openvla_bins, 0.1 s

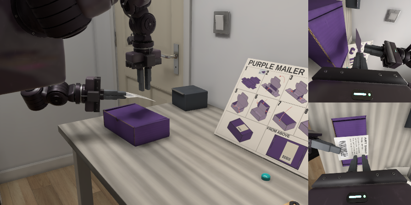R -32 -53 1074, 2 94 35, 82 -22 53, 13. L -106 -25 1068, 99 3 16, 7 -97 -24, 0. Base. Camera 1269, -2 -96 -30

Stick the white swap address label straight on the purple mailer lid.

125 128 130 128 128 128 31 127 131 128 128 128 128 0 128 128 128
